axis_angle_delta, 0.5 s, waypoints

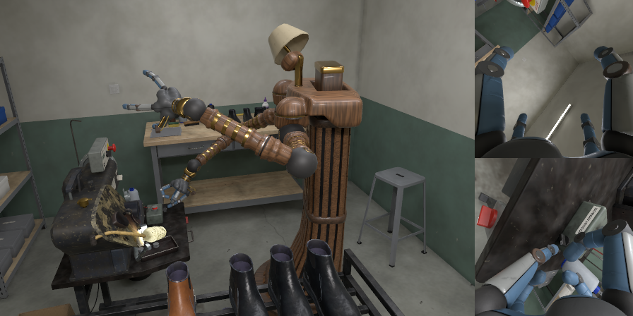R 792 -78 772, 53 39 -75, 81 2 58, 15, tips 0 0 179, 34 0 132, 0 34 132, -34 0 132. L 661 440 1524, 75 -66 0, 66 75 -4, 195, tips 0 110 179, 110 0 179, 0 -110 179, -110 0 179. Base. Camera 207 1886 1823, 8 -93 -36, -100 -6 -4

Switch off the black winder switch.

right position: 2.1 1.4 -1.1; rotation: 0.99 0.00 0.16 0.6; gripper: 1.5; thumb: 0.0 0.0 0.0; index: 0.0 -0.1 0.0; middle: 0.0 0.0 0.0; ring: 0.0 0.0 0.1
left position: 0.0 0.1 0.0; rotation: -0.36 -0.93 -0.13 0.1
base: 0.0 0.0 0.0
